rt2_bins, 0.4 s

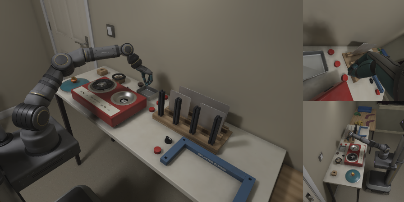R 625 -109 1030, 0 0 -100, 49 -87 0, 0, tips 12 36 105, 18 43 106, 4 45 105. Base. Camera -61 -743 1543, 62 54 -56, 67 -75 2

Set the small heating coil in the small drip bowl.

0 88 143 135 128 128 71 255 128 128 127 127 127 128 128 127 128 128 128 128
